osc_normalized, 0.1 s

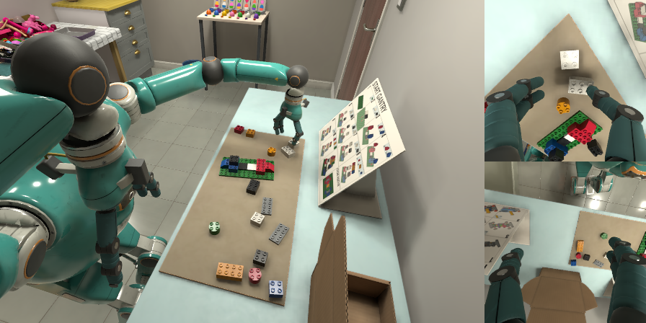R 311 -231 1117, 0 0 -100, 0 100 0, 126, tips 0 -75 146, 12 74 147, -12 74 147. L 631 353 869, -1 0 -100, 58 -81 -1, 65, tips 0 42 145, 12 -40 146, -12 -40 146. Base. Camera 475 -449 1454, -1 74 -67, 100 3 2

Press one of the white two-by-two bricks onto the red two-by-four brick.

[0.000, 0.000, 0.000, 0.000, 0.000, 0.000, -1.00, 0.000, 0.000, 0.000, 0.000, 0.000, 0.000, 0.000, 0.000, 0.000, 0.049, 0.030, -0.022, -0.002, 0.001, 0.031, -0.04, 0.000, 0.000, 0.000, 0.000, 0.000, 0.000, 0.000, 0.000, 0.000, 0.000, 0.000, 0.000]
